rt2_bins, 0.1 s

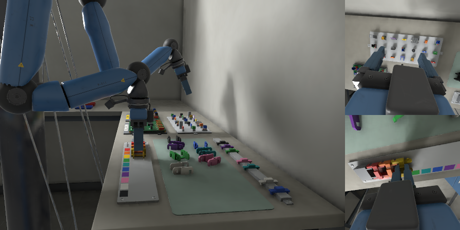R 296 -117 39, 0 0 -100, 11 -99 0, 12. L 492 391 182, 39 16 -91, 3 -99 -16, 94. Base. Camera 368 -916 278, 4 98 -17, 100 -4 2

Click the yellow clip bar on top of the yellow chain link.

0 128 128 128 128 127 128 195 128 128 128 128 128 128 0 128 128 128
